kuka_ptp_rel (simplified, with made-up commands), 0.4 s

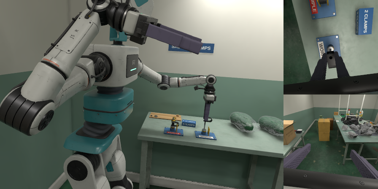R joints 3 75 61 141 79 -88 -135, 398 -379 1303, 96 -1 -29, -4 -99 -11, 128. L joints 53 40 -33 64 51 -102 8, 549 423 862, 0 0 -100, -4 100 0, 23. Torso joints 383. Base. Camera 376 -888 1285, -20 95 -22, 98 21 5

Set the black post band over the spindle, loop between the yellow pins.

L: PTP_REL {A1 -2.29, A2 -1.08, A3 -0.39, A4 -2.38, A5 -0.97, A6 4.01, A7 -0.95}
L: GRIP(0.0)
